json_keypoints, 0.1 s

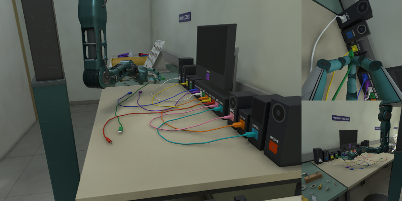R 446 240 941, 97 8 -25, 21 -82 54, 3, tips 0 -12 152, 7 4 153, -8 4 153. Base. Camera -78 -922 1210, 36 88 -30, 92 -38 -3
{"arm": {"points": [329.7, 230.0, 971.0, 443.1, 249.3, 935.2, 447.9, 230.3, 947.6], "thumb": [0.0, -12.3, 152.1], "index": [7.4, 4.3, 152.9], "middle": [-7.6, 4.4, 152.7]}, "base": [0.0, 0.0, 0.000]}

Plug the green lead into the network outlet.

{"arm": {"points": [353.4, 222.5, 965.2, 469.6, 222.9, 933.5, 470.8, 205.0, 945.0], "thumb": [0.0, -11.3, 151.4], "index": [6.5, 4.1, 152.2], "middle": [-6.7, 4.4, 152.3]}, "base": [-0.1, 0.0, 0.000]}
